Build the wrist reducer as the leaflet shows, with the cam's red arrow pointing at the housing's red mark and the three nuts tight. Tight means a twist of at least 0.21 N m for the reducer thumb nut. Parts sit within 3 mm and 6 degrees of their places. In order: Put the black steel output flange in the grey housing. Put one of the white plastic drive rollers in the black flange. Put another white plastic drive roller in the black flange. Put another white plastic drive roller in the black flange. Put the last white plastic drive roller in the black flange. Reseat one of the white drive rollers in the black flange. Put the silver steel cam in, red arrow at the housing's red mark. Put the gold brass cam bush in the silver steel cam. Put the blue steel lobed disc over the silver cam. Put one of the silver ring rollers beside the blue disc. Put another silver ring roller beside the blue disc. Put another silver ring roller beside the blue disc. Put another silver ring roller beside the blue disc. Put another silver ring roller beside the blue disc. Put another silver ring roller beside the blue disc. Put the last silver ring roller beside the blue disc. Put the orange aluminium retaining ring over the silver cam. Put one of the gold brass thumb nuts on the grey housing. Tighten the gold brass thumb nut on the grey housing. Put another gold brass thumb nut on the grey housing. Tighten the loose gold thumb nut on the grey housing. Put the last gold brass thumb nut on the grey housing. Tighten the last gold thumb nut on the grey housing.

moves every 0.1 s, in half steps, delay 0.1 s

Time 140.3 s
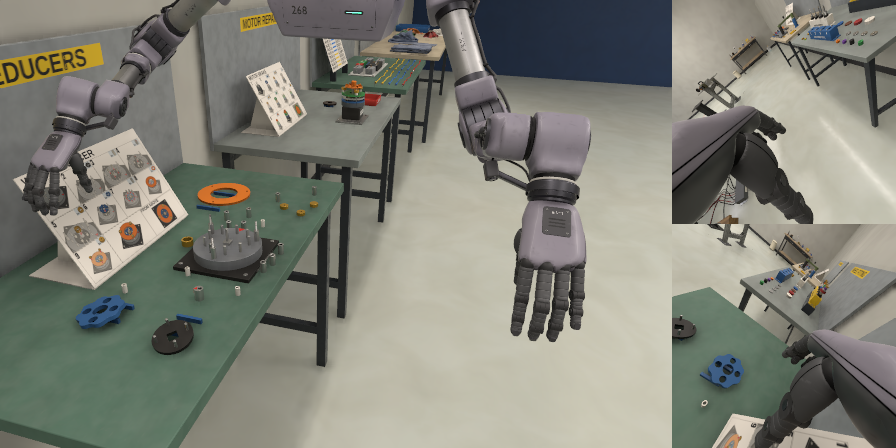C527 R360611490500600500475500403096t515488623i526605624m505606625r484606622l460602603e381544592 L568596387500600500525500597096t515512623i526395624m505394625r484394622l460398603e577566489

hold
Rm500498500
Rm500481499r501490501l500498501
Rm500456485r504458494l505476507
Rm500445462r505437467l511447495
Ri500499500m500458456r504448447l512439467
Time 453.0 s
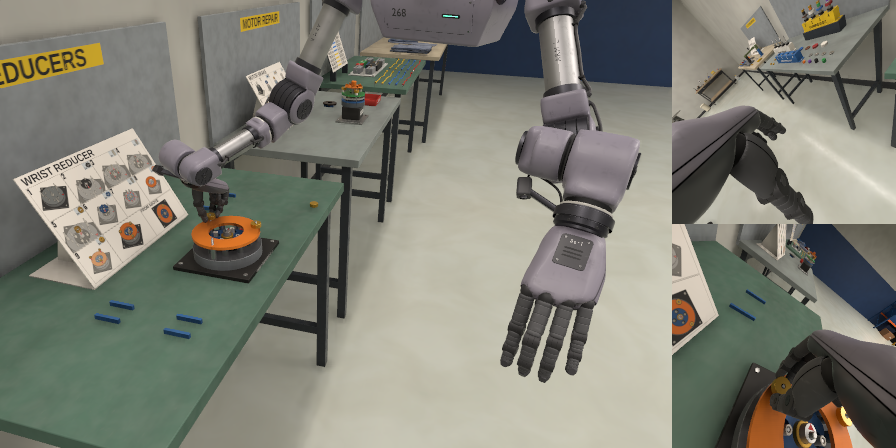C527 R418647547500600500541500591020t515528624i522563625m505564625r488543555l472540551e474573564 L565596370500600500556500583096t515512623i526395624m505394625r484394622l460398603e608566463

R500500498500494500500t500502500i500499500m500499500
R500500498500480500500t500499500i500501500m500501500
R499500498500462500500
R500502498500432500500t500499500i500501500m500501500
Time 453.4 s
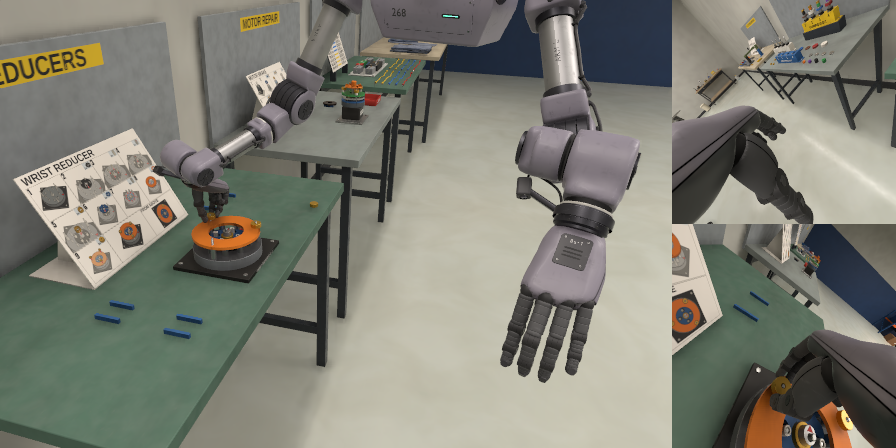C527 R418647547500600500531500595023t515527625i522565626m505565626r488543555l472540551e476575565 L565596370500600500556500583096t515512623i526395624m505394625r484394622l460398603e608566463

R500502498500404500500t500499500m500501500
R502502500500392500500t500497500i500502500m500503500
R502500500500390502500t500496500i500503500m500504500
R502500500500392502500t500497500i500504500r500500501l500500501
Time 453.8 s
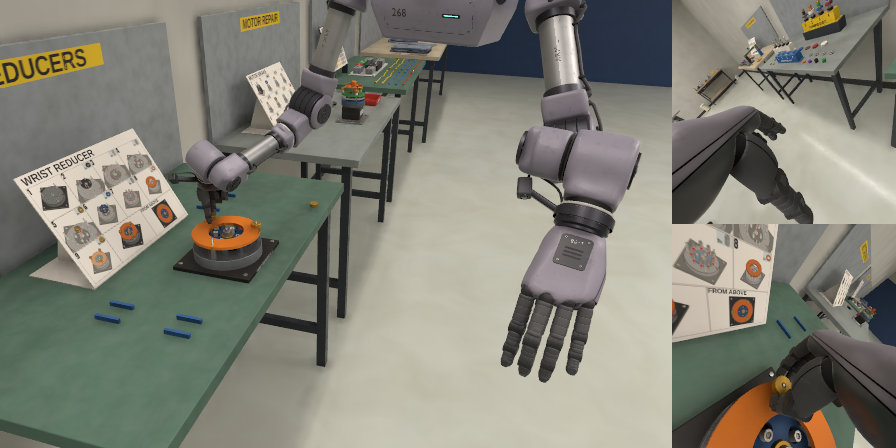C527 R418647547501600500471500596026t515526625i522566626m505567626r488543555l472540551e487579572 L565596370500600500556500583096t515512623i526395624m505394625r484394622l460398603e608566463

R502500500500390502500t500499500i500502500m500501500r500499505l500499504
R500500500500390502500r500499506
R502500500498390501500r500499505l500499504
R502500500498390500500t500501500r500499505l500499504
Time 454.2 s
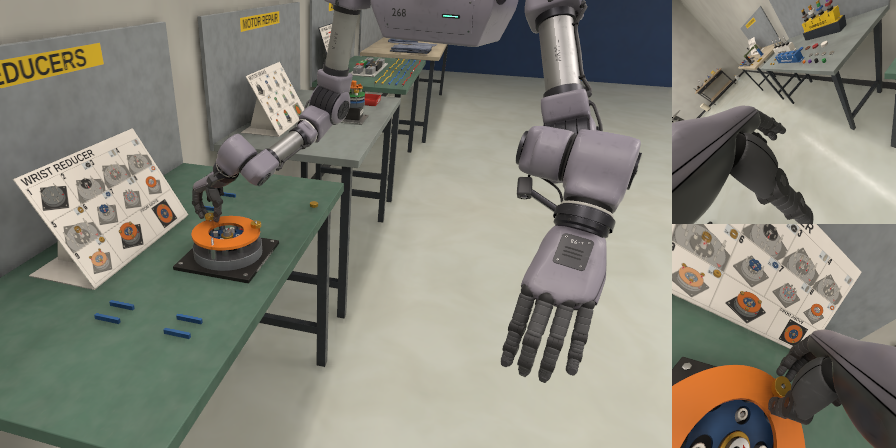C527 R419647547500600501406500534031t515524625i522569626m505570626r488542560l473539554e499579596 L565596370500600500556500583096t515512623i526395624m505394625r484394622l460398603e608566463

R501500502498390500500r500499504l500499504
R501498502498390500500r500499504l500499503
R501498502496394499500l500499502
R500498502496402499500
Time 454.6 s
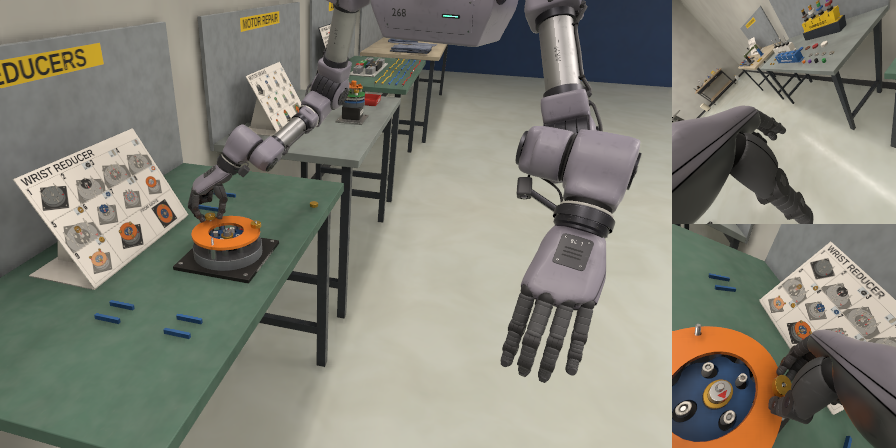C527 R419647547500600502411501454030t515524625i522569626m505570626r489540566l473538559e493571614 L565596370500600500556500583096t515512623i526395624m505394625r484394622l460398603e608566463

R498498501498412500500
R498500501498416500500
R498500501499416498500
R498498501499414498500
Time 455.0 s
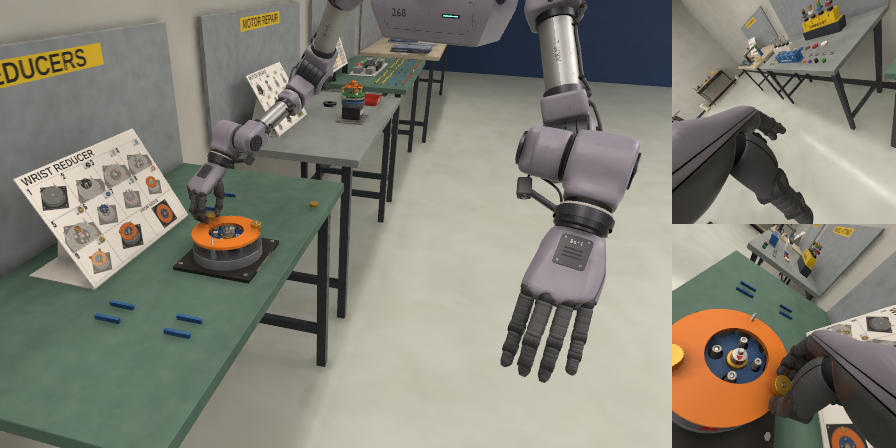C527 R419648547499600501451501413030t515524625i522569626m505570626r489540566l473537559e483565620 L565596370500600500556500583096t515512623i526395624m505394625r484394622l460398603e608566463

R498496501499412498500
R500496500499406498500
R499496498499398496500
R499496498501392496500
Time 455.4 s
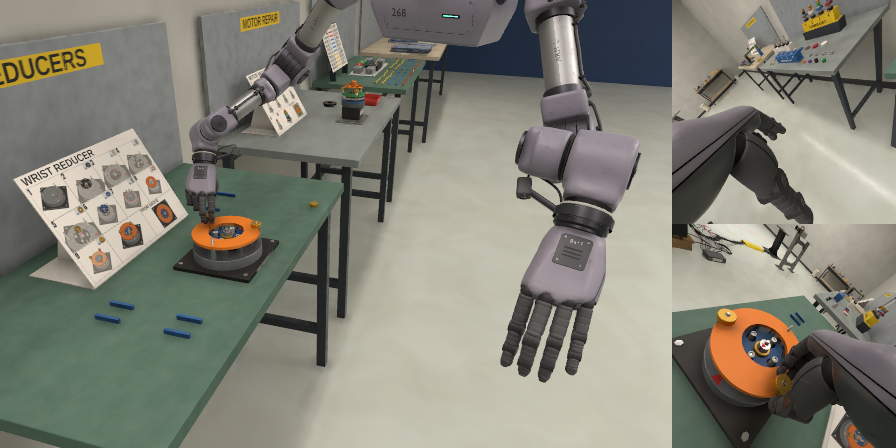C527 R419648548498600501516501401030t515524625i522569626m505570626r489540566l473537559e468560615 L565596370500600500556500583096t515512623i526395624m505394625r484394622l460398603e608566463

R499496498501392496500
R500498500501390496500
R500498498500404498500
R500498498502422499500
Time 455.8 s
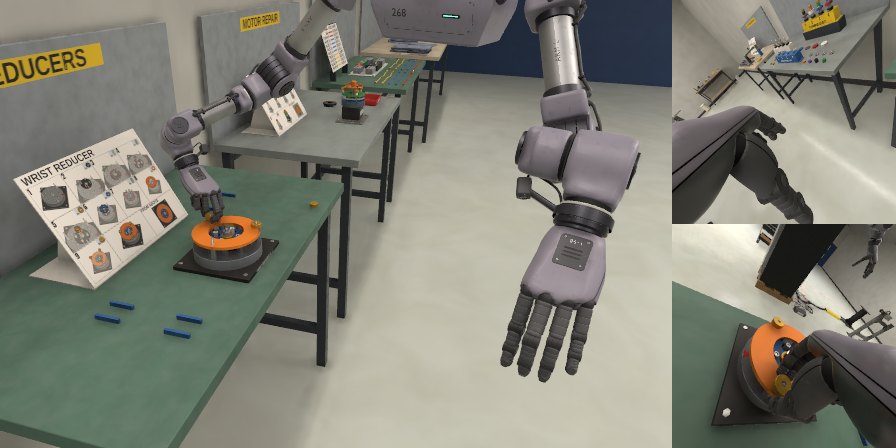C527 R419647548499600499583501445030t515524625i522569626m505570626r489540566l473537559e460564593 L565596370500600500556500583096t515512623i526395624m505394625r484394622l460398603e608566463

R500498500502448499500
R500498500502478499500
R500498502
hold
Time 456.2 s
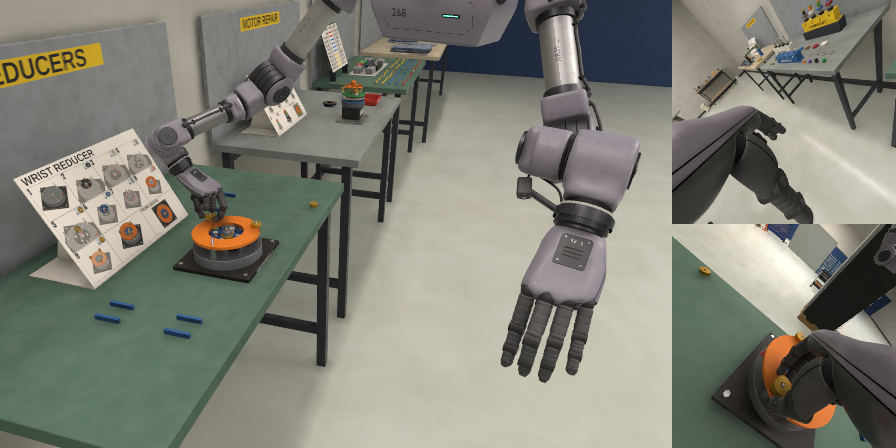C527 R419647548500600499598500482030t515524625i522569626m505570626r489540566l473537559e459565580 L565596370500600500556500583096t515512623i526395624m505394625r484394622l460398603e608566463

hold
Rt500504500i500495500m500496500
R500502500500502500500t500505500i499494500m500494500
R500502500500506500500t500505500i499493500m500494500
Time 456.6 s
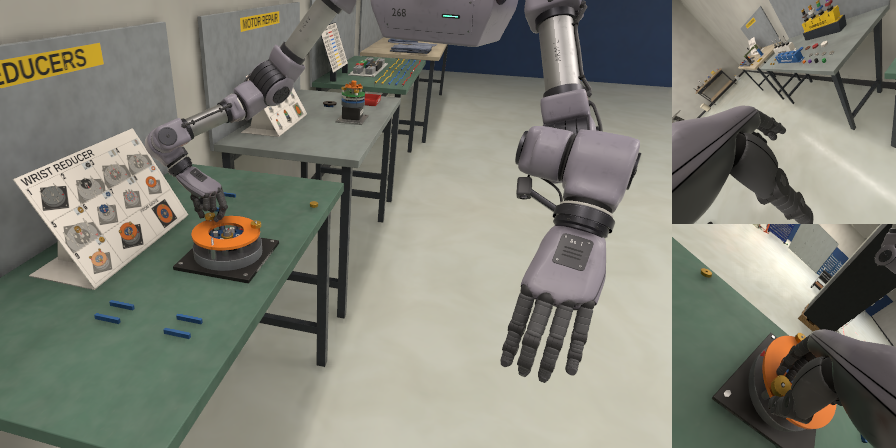C527 R419647547500600500598500482029t515525625i522568626m505569626r489540566l473537559e459565580 L565596370500600500556500583096t515512623i526395624m505394625r484394622l460398603e608566463

R500500500500512500500t500502500i500498500m500494500
R500500500500526500500t500503499i500497499m500498499
R500502500500546500500t501507498i500495498m500497498r500500498l500500499
R500502502500574500500t501510497i500494498m500496497r500500497l500500497
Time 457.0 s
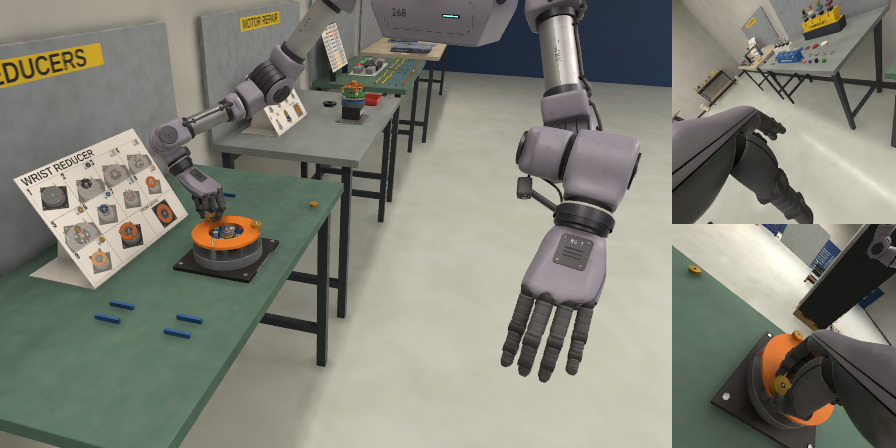C527 R419647547500600500596500472022t515527625i522565626m505564626r489540566l473537559e459565583 L565596370500600500556500583096t515512623i526395624m505394625r484394622l460398603e608566463

R500500502500596500500
R500500500498606500500r500500497
R500500500498608501500r500500497l500500498
R500498500498606501500l500500498
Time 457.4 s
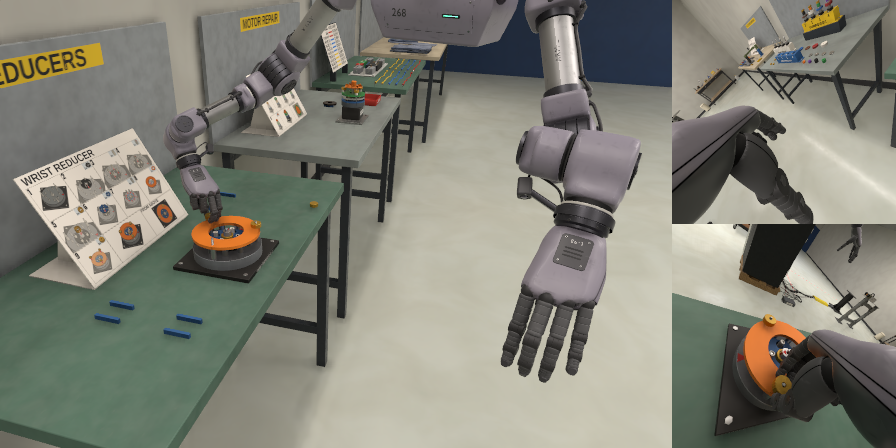C527 R419648548500600501551501414020t514529624i522564625m505565625r489540562l473537556e464561609 L565596370500600500556500583096t515512623i526395624m505394625r484394622l460398603e608566463

R500500500498602501500r500500497l500500498
R500500500500596502500l500501498
R500500500500590502500
R500500500498586501500r500501497l500501498
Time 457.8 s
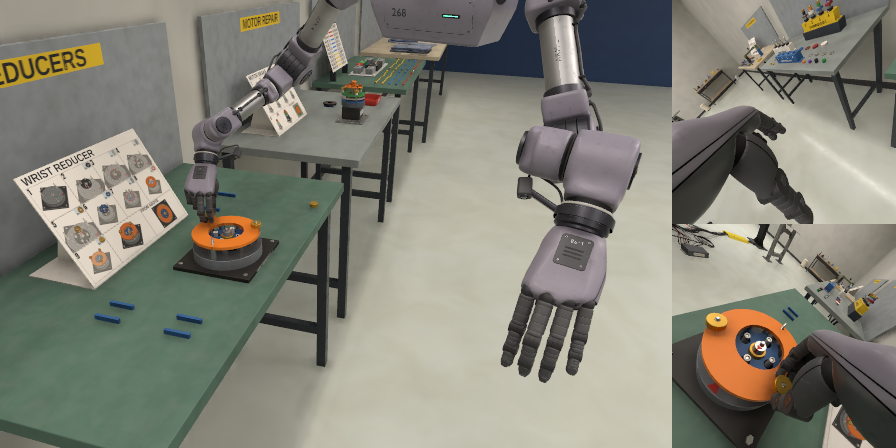C527 R419648547501600502479502402021t515529624i522564625m505565625r489540559l473538554e477562620 L565596370500600500556500583096t515512623i526395624m505394625r484394622l460398603e608566463

R500498500497582503500
R500498500499584504500
R500500500501590502500t502508499r500501499l500501499
R498500500501596502500
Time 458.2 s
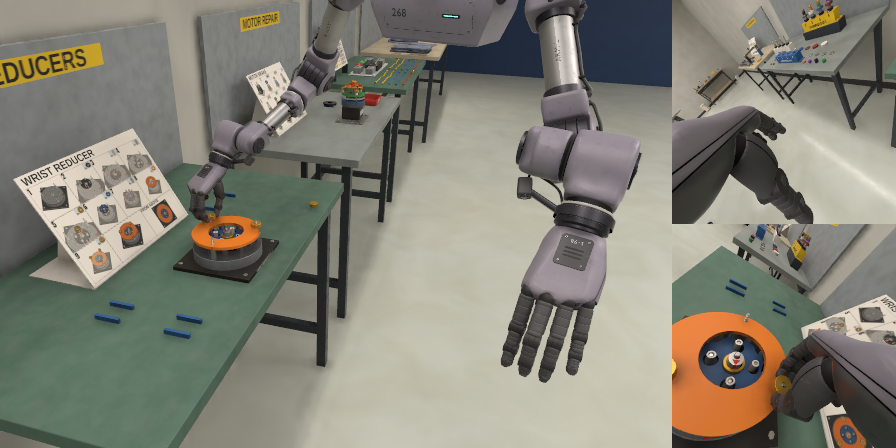C527 R419647547501600500426501433020t514529624i522564625m505565625r488541556l473539552e491570616 L565596370500600500556500583096t515512623i526395624m505394625r484394622l460398603e608566463

R498500500501606502500
R498500500501608502500
R498500500501610502500
R498500500502610500500
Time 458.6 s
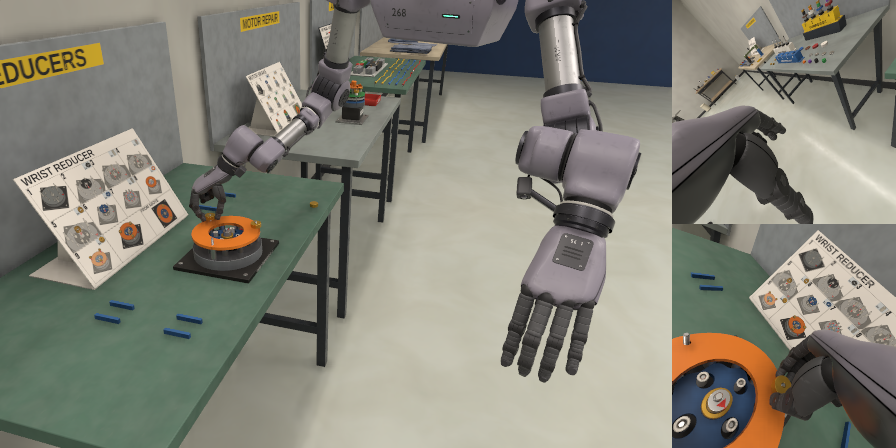C527 R419647547501600499400501505020t515529625i522564625m505565625r488542556l472539552e499578600 L565596370500600500556500583096t515512623i526395624m505394625r484394622l460398603e608566463

R498500500504610501500
R498500500504608501500
R500498500502608499500
R500498500502610499500
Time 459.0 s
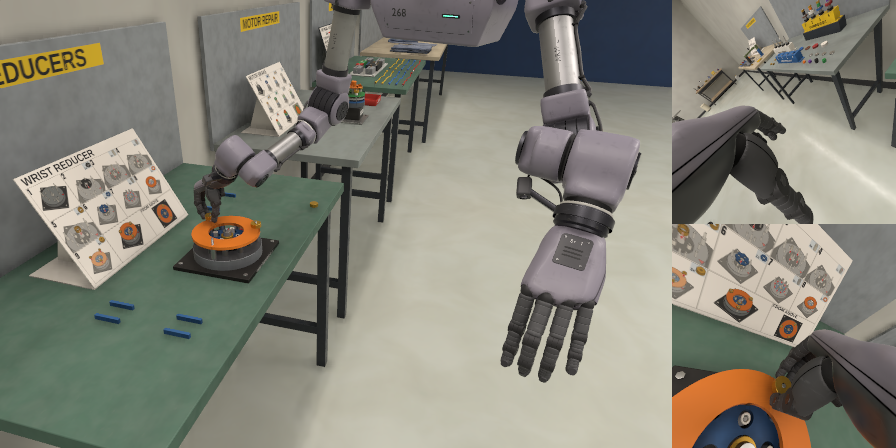C527 R418648547500600499435501576020t515529625i522563625m505564625r488542556l472539552e493580579 L565596370500600500556500583096t515512623i526395624m505394625r484394622l460398603e608566463

R500498500502610499500
R500498500502608499500
R500498500502596499500
R500498500502578499500
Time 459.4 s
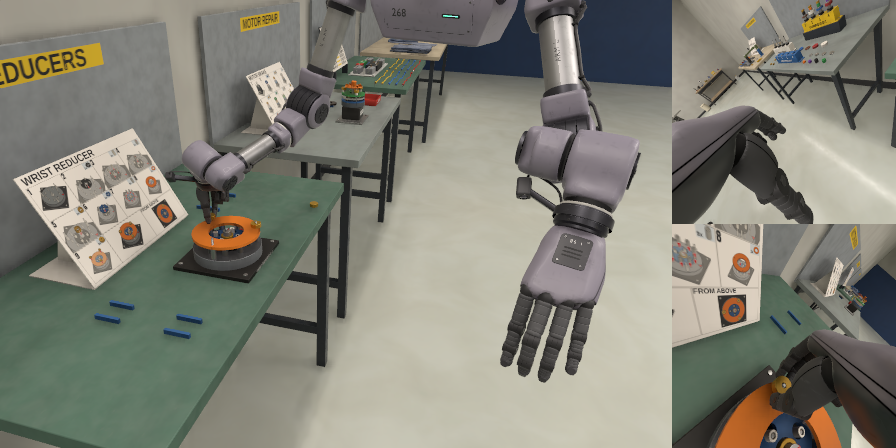C527 R418648547499600499511501599020t515529625i522564625m505565625r488542556l472539552e478576566 L565596370500600500556500583096t515512623i526395624m505394625r484394622l460398603e608566463

R500498500500552498500
R500498500500524498500t500508498m500496499r500501500l500501499
hold
R500498500500500498500
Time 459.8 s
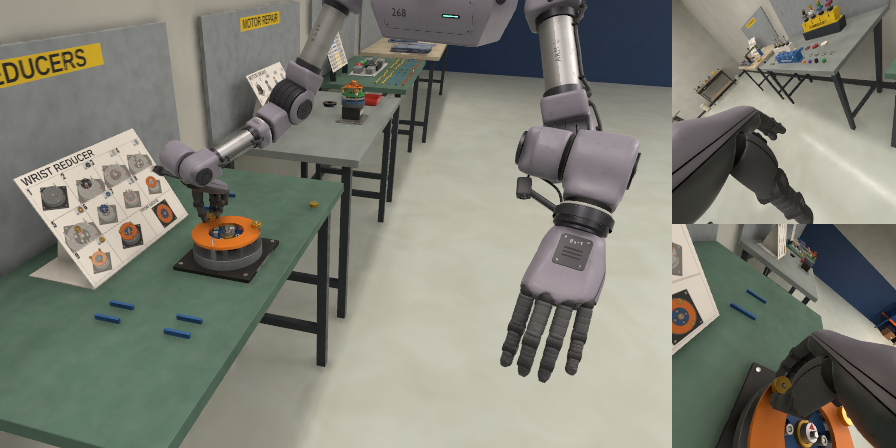C527 R418648547499600500541500591020t515529625i522563625m505565625r488543556l472540551e473573563 L565596370500600500556500583096t515512623i526395624m505394625r484394622l460398603e608566463

hold
Rt500504499i500498499m500498499
R500498498500496500500t501500500i500501500m500500499
R500498498500486500500t500499500m500501500
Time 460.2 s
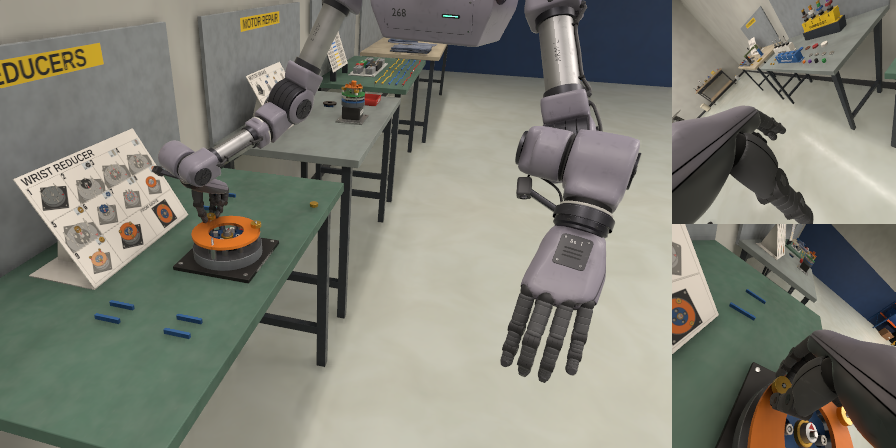C527 R418647547500600500541500591021t515529625i522564625m505565625r488543556l472540551e473573563 L565596370500600500556500583096t515512623i526395624m505394625r484394622l460398603e608566463

R500500500500472500500
R500500500500448500500t500499500i500501500m500501500
R502502499500418500500t500499500m500502500
R502502499500396500500t500496500i500504500m500504500
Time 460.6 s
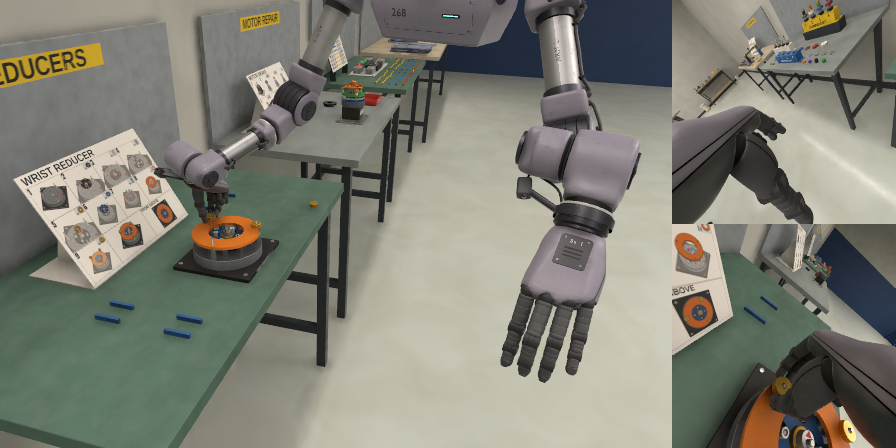C527 R418647547500600500520500598024t515527625i522565625m505566625r488543556l472540551e477575565 L565596370500600500556500583096t515512623i526395624m505394625r484394622l460398603e608566463

R502502499500390500500
R502500500500390502500i500503500m500502500l500500501
R502500500500390502500r500498504l500499504
R502500500500390502500m500499500r500497506
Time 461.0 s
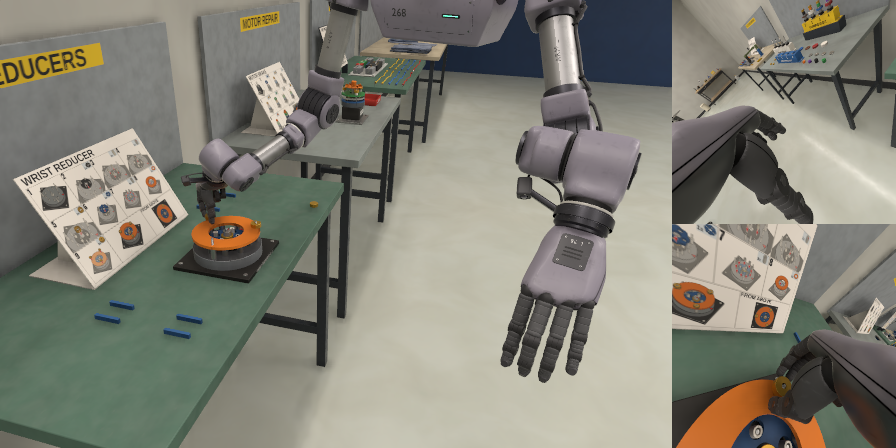C527 R419647547501600500435500576031t515524625i522569626m505570625r488543556l472540551e495580583 L565596370500600500556500583096t515512623i526395624m505394625r484394622l460398603e608566463

R502500500498390501500t500501500r500497507l500499504
R502500500498390501500r500499506l500499504
R501500502498390501500l500499504
R500498502498390500500l500499503
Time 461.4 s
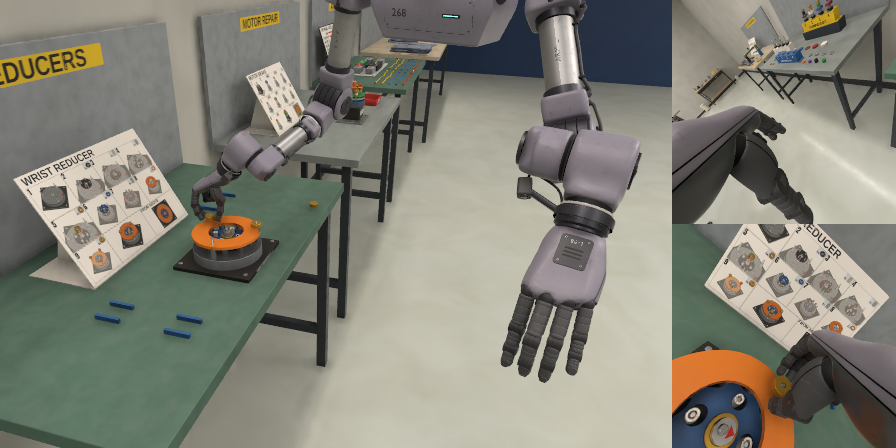C527 R419648547500600501400500503030t515524625i523570626m505569625r489540564l473539557e499576604 L565596370500600500556500583096t515512623i526395624m505394625r484394622l460398603e608566463

R500498502498396500500r500500501l500499502
R500498500496398499500
R500498502496406499500
R498498501498414500500
